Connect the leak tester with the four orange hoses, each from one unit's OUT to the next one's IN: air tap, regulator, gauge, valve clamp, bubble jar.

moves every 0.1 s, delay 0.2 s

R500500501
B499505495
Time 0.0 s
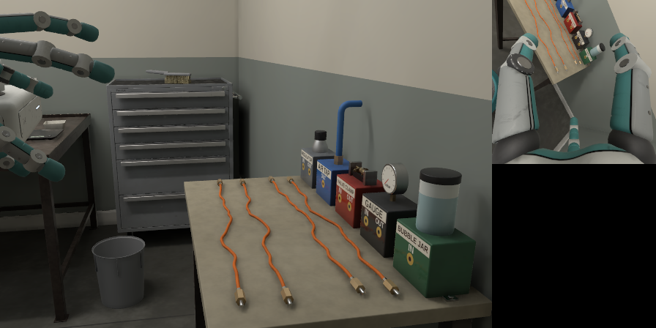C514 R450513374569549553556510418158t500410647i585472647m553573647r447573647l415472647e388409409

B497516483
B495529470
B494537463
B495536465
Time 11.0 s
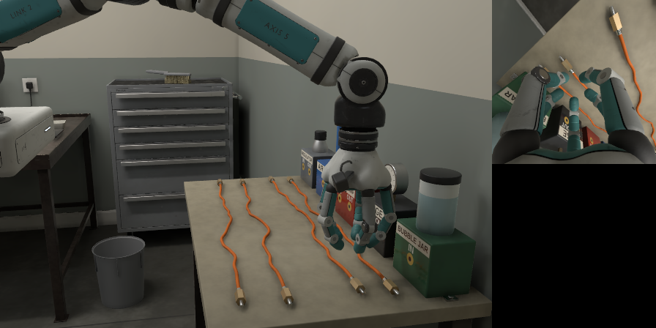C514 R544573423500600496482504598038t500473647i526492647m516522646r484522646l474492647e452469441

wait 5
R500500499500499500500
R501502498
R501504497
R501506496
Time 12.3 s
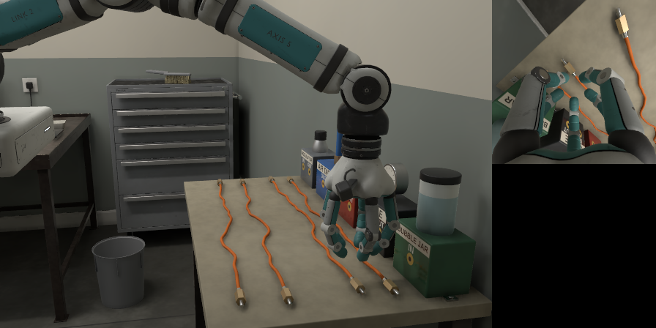C514 R546577421500600496481504598038t500473647i526492647m516522646r484522646l474492647e454472440

R499516498
R499510499
R499506499500499499500
R499504499
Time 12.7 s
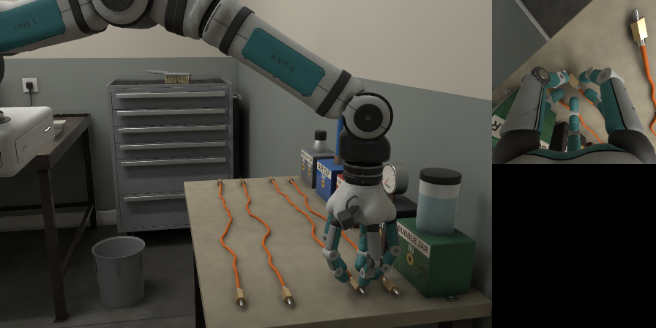C514 R546586419500600496481504598038t500473647i526492647m516522646r484522646l474492647e456479438

R499504500
R499504501
hold
hold
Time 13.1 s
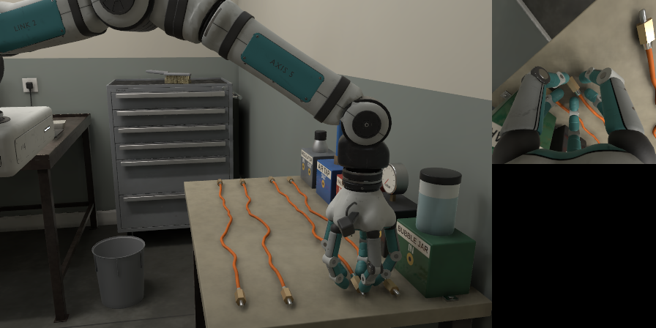C514 R546588418501600496480504598038t500473646i526492647m516522646r484522646l474492647e456480438

hold
Rt500499500i498501500m499498500r501498500l502501500
Ri495501500m497496500r503496500l505501500
hold
Ri495501500m497496500r503496500l505502500
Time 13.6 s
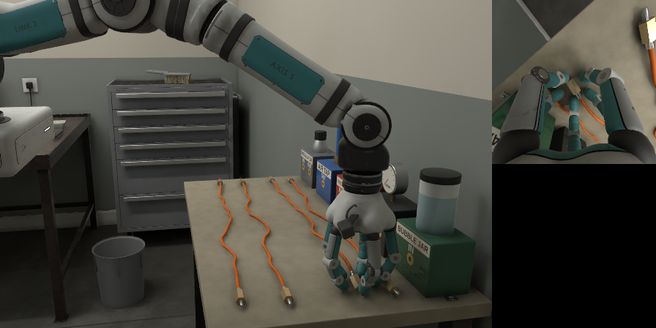C514 R546589418501600496480504598037t500473646i525492647m515521647r485521647l475492647e456480438

Ri495502500m497496500r503496500l505502500
Rt500501500i498501499m499498499r501498499l502501499
Rt500503499i497501498m498497498r502497498l503501498
Ri498501498
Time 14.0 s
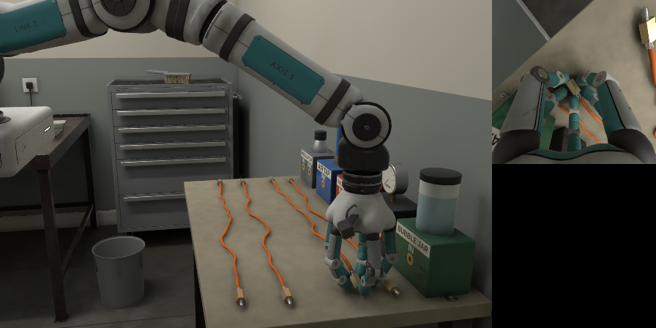C514 R546589419501600496480504598030t500472646i519494647m512517647r488517647l481494647e456480438

R499500500
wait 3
R499499499
hold
Ri499500500l501500500
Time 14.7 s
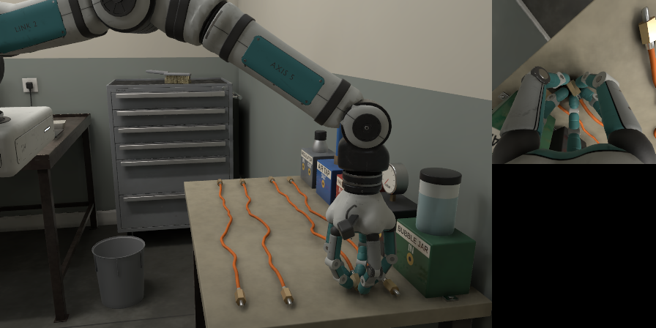C514 R546589418501600496480504598026t500474645i517495645m511515645r489515645l483494645e456480438

Rt500501500
R499499500498500500500
R499498501492501499500m499498499
R498497502486500498500r501499500
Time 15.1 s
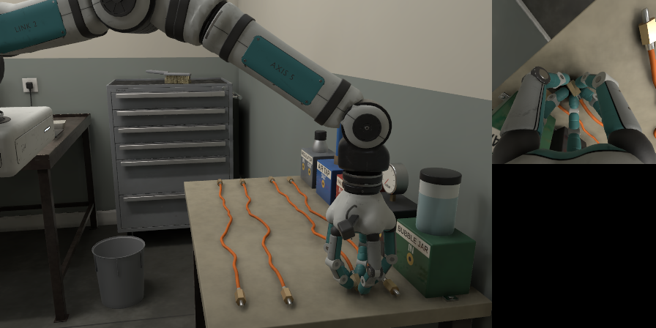C514 R546589418501600496480504598025t500475645i516495645m511515645r489515645l484495645e456480438

R498496504483500497500t500501500
R498496504483500497500l501501500
R499497504483500497500t500502500i499501500
R499498503483500497500m498499499r501499499
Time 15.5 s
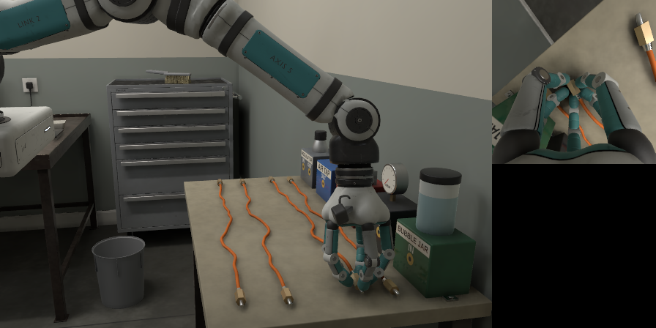C514 R546588418504597476481524595025t500475646i516495645m511514645r489514645l484495645e456476443

R498498503483500497500m498498499
R499498503482500497500t500502499i498500499r502498499l501500499
R499499503482500497500
R498499503483500497500
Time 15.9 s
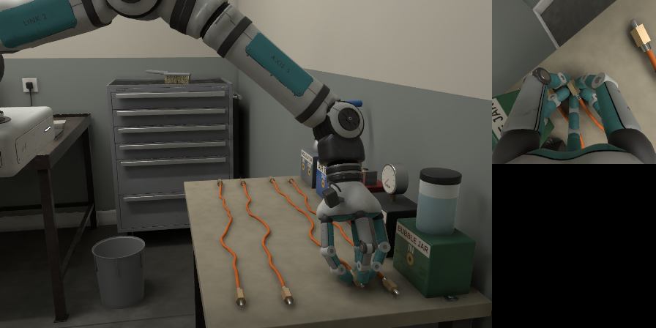C514 R546587419509588453483548586024t500476646i516495645m511514645r490514645l485495645e456474450

R498499503483500497500
R499498503484500497500
R499499502490500498500
Rm499499500
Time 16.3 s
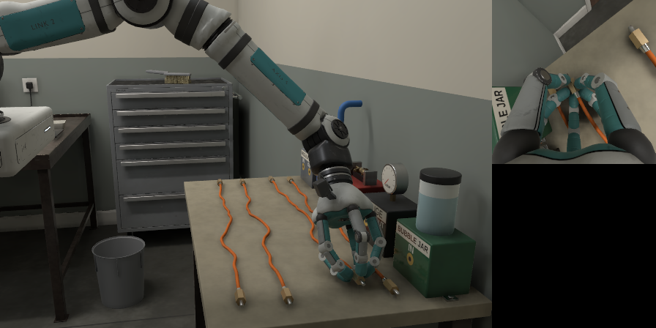C514 R546587420513572432486569571021t500477645i514495644m510513645r490513645l486495644e457478457

hold
hold
hold
R499498500
